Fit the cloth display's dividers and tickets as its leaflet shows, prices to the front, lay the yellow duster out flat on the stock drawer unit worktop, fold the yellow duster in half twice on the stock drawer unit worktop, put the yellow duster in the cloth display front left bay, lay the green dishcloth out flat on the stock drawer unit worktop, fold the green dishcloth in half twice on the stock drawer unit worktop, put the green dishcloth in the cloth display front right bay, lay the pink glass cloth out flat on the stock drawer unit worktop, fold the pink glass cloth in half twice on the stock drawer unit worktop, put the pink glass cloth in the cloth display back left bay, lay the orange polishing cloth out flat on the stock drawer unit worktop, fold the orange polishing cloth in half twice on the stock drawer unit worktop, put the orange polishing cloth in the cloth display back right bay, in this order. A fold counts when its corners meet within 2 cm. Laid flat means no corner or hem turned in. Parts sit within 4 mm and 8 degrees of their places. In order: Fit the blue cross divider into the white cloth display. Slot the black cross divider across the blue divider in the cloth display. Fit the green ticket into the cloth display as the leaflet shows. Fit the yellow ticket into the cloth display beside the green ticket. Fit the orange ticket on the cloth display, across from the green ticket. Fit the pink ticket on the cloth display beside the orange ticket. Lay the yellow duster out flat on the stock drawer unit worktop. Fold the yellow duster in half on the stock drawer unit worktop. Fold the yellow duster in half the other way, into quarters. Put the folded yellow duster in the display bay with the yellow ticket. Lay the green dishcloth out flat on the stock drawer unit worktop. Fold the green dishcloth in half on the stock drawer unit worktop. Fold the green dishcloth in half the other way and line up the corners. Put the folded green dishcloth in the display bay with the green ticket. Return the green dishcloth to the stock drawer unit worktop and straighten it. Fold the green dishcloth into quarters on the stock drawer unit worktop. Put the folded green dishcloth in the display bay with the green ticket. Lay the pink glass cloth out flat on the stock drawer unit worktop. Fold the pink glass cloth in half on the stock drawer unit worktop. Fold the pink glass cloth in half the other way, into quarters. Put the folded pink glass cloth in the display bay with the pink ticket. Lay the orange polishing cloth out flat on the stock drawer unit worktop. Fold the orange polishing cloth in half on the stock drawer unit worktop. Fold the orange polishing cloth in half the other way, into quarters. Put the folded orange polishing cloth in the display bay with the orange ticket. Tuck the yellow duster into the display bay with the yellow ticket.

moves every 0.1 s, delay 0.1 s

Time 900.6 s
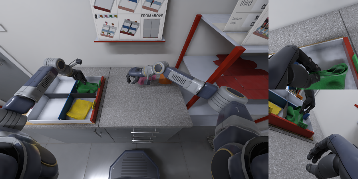C552 R495625363474596510412472538007t515536625i523558626m507557626r490540566l479539560e592585302 L409635371529595485529476407000t514464626i524450626m506448626r490457556l478458551e387586276 E500552

L501500502499500501500
L501502505
L501504507500500502500
L501505509500500503500
